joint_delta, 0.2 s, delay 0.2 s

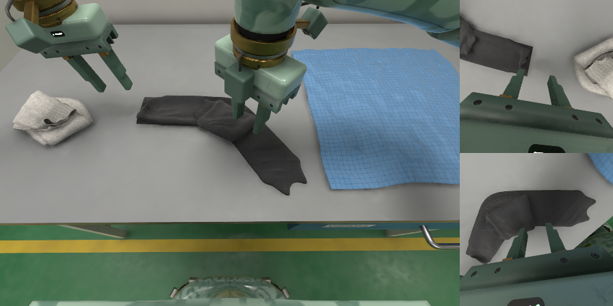R joints 118 20 -79 112 -122 122 95, 471 -33 218, 0 2 -100, -69 -73 -1, 36. L joints 128 52 -93 105 141 -110 89, 559 231 221, 0 -11 -99, 1 99 -11, 47. Torso joints 100. Base. Head 0 60. Camera 256 0 472, 50 0 -87, 0 -100 0

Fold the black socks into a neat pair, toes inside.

R471584537648507525617500 B500500500 E500499
